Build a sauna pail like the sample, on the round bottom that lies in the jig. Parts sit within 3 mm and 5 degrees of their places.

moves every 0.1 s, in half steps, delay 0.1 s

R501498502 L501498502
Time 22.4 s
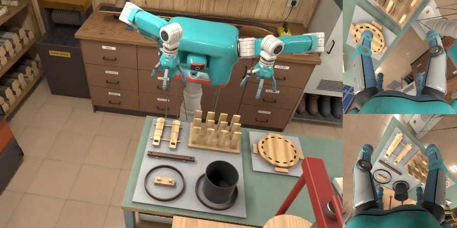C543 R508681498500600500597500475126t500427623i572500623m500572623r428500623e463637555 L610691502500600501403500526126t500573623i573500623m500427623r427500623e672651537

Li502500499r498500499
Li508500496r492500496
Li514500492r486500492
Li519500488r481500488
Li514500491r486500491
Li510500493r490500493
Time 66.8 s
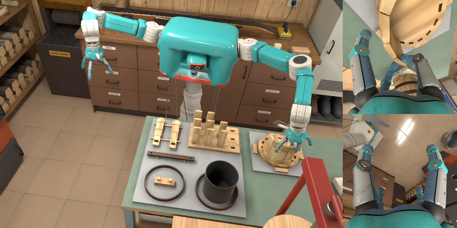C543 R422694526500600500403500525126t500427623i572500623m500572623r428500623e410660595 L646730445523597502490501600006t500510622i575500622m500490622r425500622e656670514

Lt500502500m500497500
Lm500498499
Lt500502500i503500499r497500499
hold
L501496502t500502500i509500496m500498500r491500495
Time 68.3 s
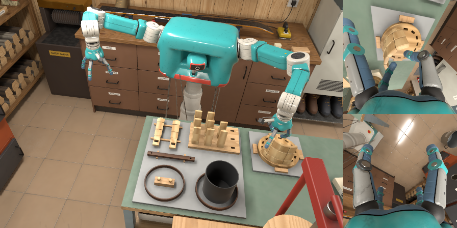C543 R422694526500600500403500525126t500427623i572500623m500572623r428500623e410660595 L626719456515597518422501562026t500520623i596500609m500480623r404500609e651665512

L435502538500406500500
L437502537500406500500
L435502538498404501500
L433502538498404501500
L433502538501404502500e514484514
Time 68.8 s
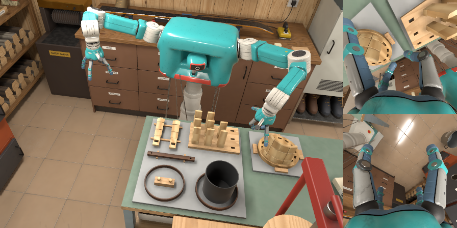C543 R422694526500600500403500525126t500427623i572500623m500572623r428500623e410660595 L607720467496597522402500478026t500520623i596500609m500480623r404500608e652663513

L431502539501404502500
L426504543500406500500
L422504547500406500500
L420504548501414502500
L419504546501426502500e476472498
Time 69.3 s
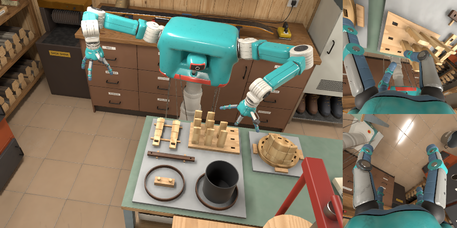C543 R422694526500600500403500525126t500427623i572500623m500572623r428500623e410660595 L587722478480597510455500411026t500520623i596500609m500480623r404500608e654659516

L440512534500448500500
L468522518500472500500
L490520508
L501508502500498500500
hold
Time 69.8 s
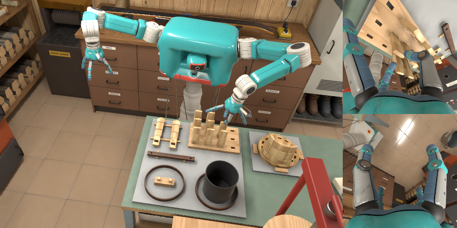C543 R422694526500600500403500525126t500427623i572500623m500572623r428500623e410660595 L576726484478597503486500401026t500520623i596500609m500480623r404500608e650655515

L499496503
hold
hold
hold
L501510502500498500500
L501522502t500497500m500503500
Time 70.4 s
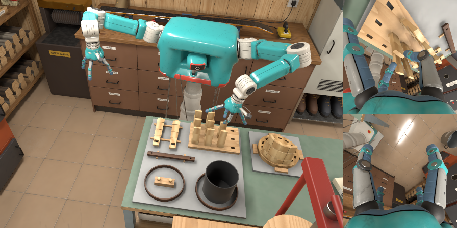C543 R422694526500600500403500525126t500427623i572500623m500572623r428500623e410660595 L576727484478597503486500401026t500520623i596500609m500480623r404500608e650655515

L501524502t500494497i499500501m500509496r501500501
L500520500t500497500i501500500m500503500r499500500
Lt500496501m500504501
hold
Lt500496500m500504500
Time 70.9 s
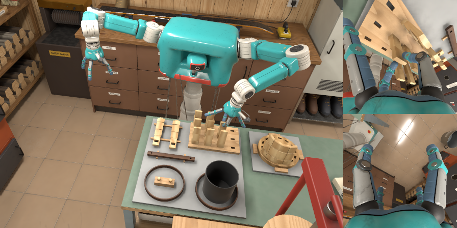C543 R422694526500600500403500525126t500427623i572500623m500572623r428500623e410660595 L576732483478597503487500401016t500515623i596500609m500485623r404500609e649657514

L501498502t500496498m500506497
L501498502t500486493i499500501m500519489r501500501
Lt500497499i501500499m500504498r499500499
Lt500489494i499500501m500515491r501500501
Lt500481487i497500503m500526481r503500503
Lt500479485i494500505m500529477r506500505
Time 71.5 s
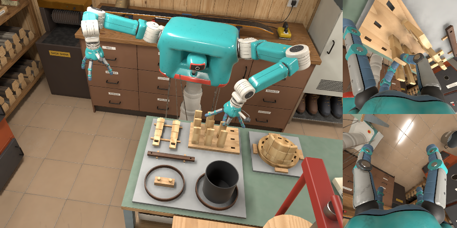C543 R422694526500600500403500525126t500427623i572500623m500572623r428500623e410660595 L576732483478597503487500401006t500510622i594500610m500490622r406500610e649657514

L501494502t500478484i493500505m500531475r507500505
L501484502t500477482i494500504m500532472r506500504
L503470501500502500500i495500503r505500503
L509456501500508500500i494500504m500532472r506500504
L523448498500520500500
